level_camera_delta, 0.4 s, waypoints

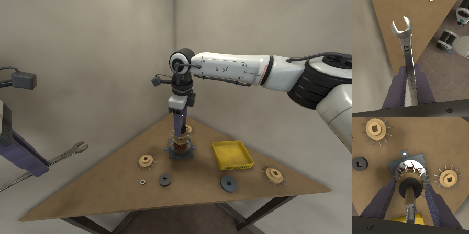R 19 367 377, 0 100 0, 33 0 94, 62. L -327 285 161, 0 100 0, 71 0 -71, 17. Base. Camera 506, 0 64 77, 100 0 0

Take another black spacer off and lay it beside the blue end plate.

R501500500500500500472 L500499500500500500483 B500500500
